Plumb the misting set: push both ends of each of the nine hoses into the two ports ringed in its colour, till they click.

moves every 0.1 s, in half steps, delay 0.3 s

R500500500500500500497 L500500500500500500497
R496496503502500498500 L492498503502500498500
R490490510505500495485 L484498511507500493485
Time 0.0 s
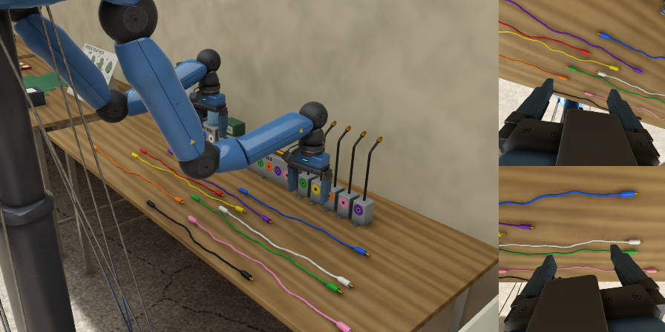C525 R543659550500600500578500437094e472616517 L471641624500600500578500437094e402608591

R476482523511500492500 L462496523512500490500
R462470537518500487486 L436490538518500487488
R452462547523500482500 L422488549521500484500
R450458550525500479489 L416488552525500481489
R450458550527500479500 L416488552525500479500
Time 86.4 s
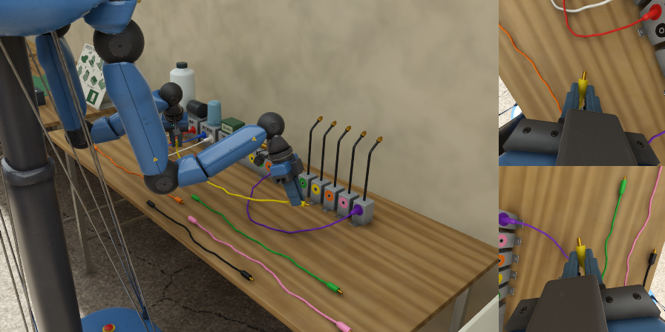C525 R543666544535592482454500411014e451640534 L444666650498592539600500505013e372641613

B500458500
B500462500
B500467500
B500473500
B500478500
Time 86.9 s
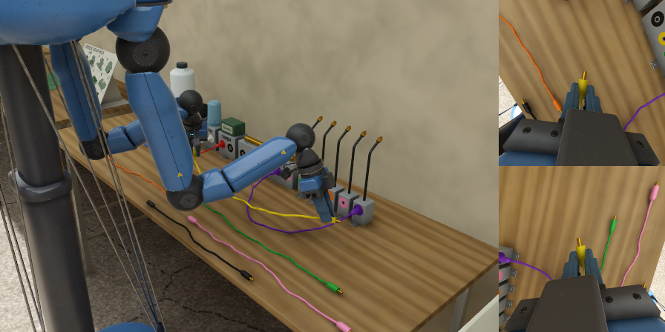C525 R559666525535592482454500411014e467640515 L459666631498592539600500505013e388641594

B500483500
B500489500
B500495500
hold
hold
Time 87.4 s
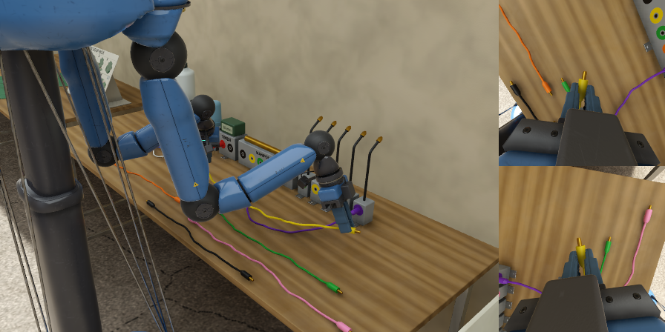C525 R567666516535592482454500411014e474640506 L467666623498592539600500505013e395641585

hold
hold
hold
R493494518500494500500 L509494502500504500500
R484488544500486498500 L516488507502506500500
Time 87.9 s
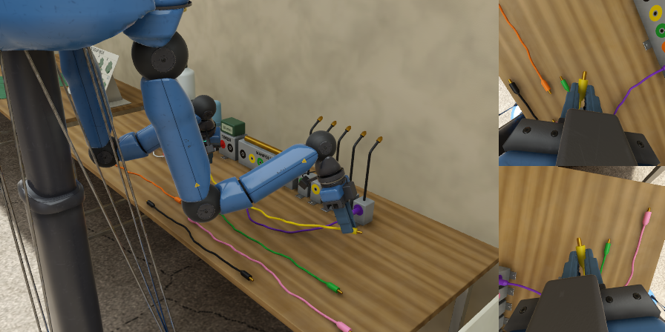C525 R566666516535592482454500411014e474640506 L467666623498592539600500505013e395641585

R473482572500480498500 L525482514502510500500
R464476592500474498500 L532476519502514500500
R461474601500470498500 L537472522502516500500
R461474601500470498500 L536472520504516499500
R463474600500470498500 L538474518504516499500
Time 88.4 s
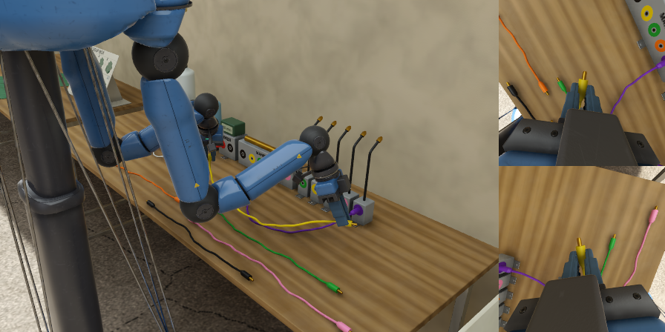C525 R562663528538591486464500407014e471640508 L471663625500592540600500499013e400640586

R464474602500470498500 L538474519504516499500
R464480604502468500500 L537478526502518500500
R466486606502466500500 L537486534500522500500
R476498602500464502500 L533500545500526500500
R485512596500462502500 L528512556498530498500
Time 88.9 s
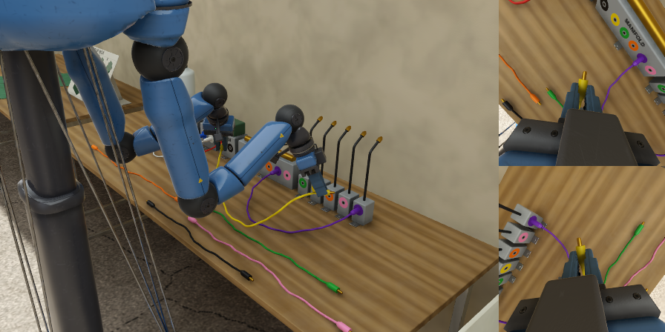C525 R551656556543590496493499400014e471639514 L482656631507590542599500483013e409639589

R494524589501462504500 L524524565496532501500
R499532582501462506500 L521532569494534501500
R504538577499464506500 L519538572494536501500
R506544576499464506500 L518544574496538503500
R507556574499464506500 L516556574496536503500
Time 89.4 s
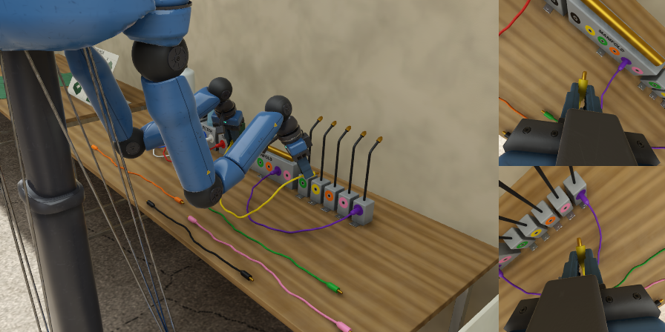C525 R546658582539591511528500404014e475637522 L490659646517592536590500457013e413637595

R509570570499466504500 L517568570496534503500
R511582561498470502500 L515582560496528503500
R513586550498478502500 L515586548498522502500
R512574532500488502500 L512574530498514502500
R511554516500494500500 L509552517
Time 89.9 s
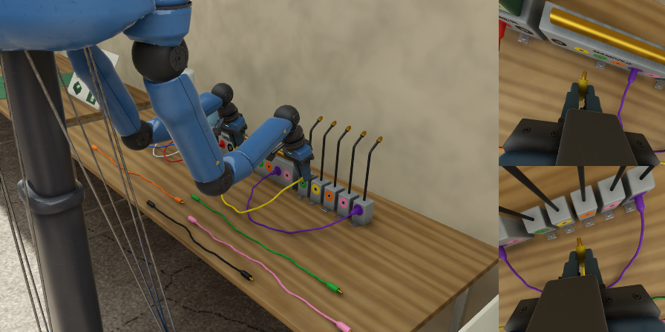C525 R548674603529593520558500418014e481633531 L494674666525594525571500429013e417633606

R507528505 L505526505
hold
hold
L498500498
hold
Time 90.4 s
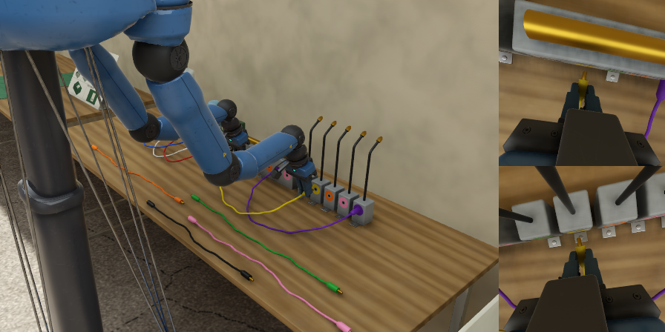C525 R550689610527594522565500424014e484630535 L497689672526594522565500424013e420631609

hold
R500500502
R498500502 L498500502
hold
hold
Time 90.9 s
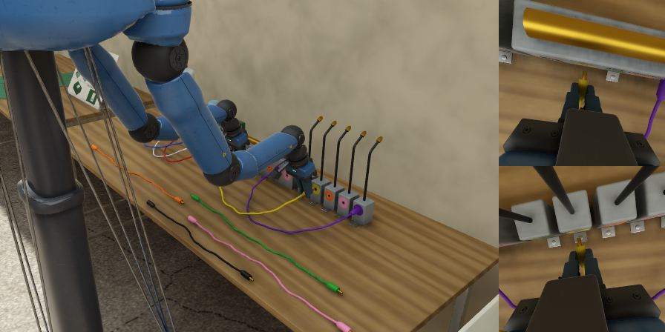C525 R550689610527594522564500424014e484630535 L497689672526594522565500424013e419631609

hold
R509500504 L509500504
R518500511500500502500 L518498509502502500500
R521498514 L521498514
R521498516502498500500 L522498518
